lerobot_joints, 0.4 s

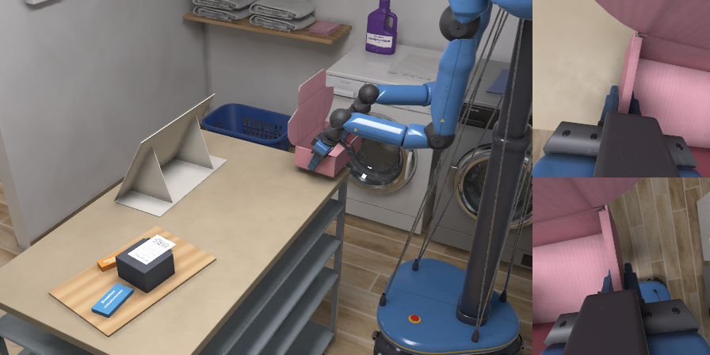R joints -37 3 94 -17 -79 44, 474 -4 47, 41 -4 -91, -11 -99 0, 13. L joints 5 -4 102 5 -73 -11, 503 229 48, 42 -5 -91, -11 -99 0, 13. Torso joints 826. Base. Camera -135 2042 1169, 35 -78 -52, -91 -41 -1
{"right_j1.pos": -36.7, "right_j2.pos": 2.9, "right_j3.pos": 94.1, "right_j4.pos": -16.7, "right_j5.pos": -79.0, "right_j6.pos": 43.8, "right_grip.pos": 14, "left_j1.pos": 4.8, "left_j2.pos": -4.4, "left_j3.pos": 102.0, "left_j4.pos": 5.2, "left_j5.pos": -73.0, "left_j6.pos": -11.3, "left_grip.pos": 14, "t1.pos": 825.5, "forward.pos": 0.0, "left.pos": 0.0, "turn_left.pos": 0.0}

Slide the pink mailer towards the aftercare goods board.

{"right_j1.pos": -36.6, "right_j2.pos": 2.9, "right_j3.pos": 94.0, "right_j4.pos": -16.7, "right_j5.pos": -79.0, "right_j6.pos": 44.0, "right_grip.pos": 7, "left_j1.pos": 4.8, "left_j2.pos": -4.3, "left_j3.pos": 101.9, "left_j4.pos": 5.2, "left_j5.pos": -73.0, "left_j6.pos": -11.1, "left_grip.pos": 7, "t1.pos": 825.5, "forward.pos": -3.7, "left.pos": 33.0, "turn_left.pos": -1.0}
